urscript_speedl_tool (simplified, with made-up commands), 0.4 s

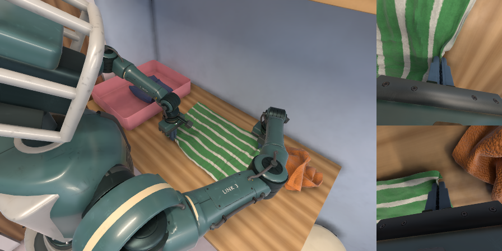R 333 695 541, 8 99 12, 72 3 -70, 3. L -57 700 595, 1 100 2, -70 2 -72, 3. Base. Camera 1475, 1 72 69, 100 -2 0

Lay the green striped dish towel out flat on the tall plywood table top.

right: speedl(in_tool([0.000, 0.000, 0.000, 0.00, 0.00, 0.00]), a=5)
right: rq_move(255)
left: speedl(in_tool([0.000, -0.023, -0.075, -0.04, -0.09, 0.00]), a=5)
left: rq_move(247)
set_base([0.000, 0.000, 0.000])
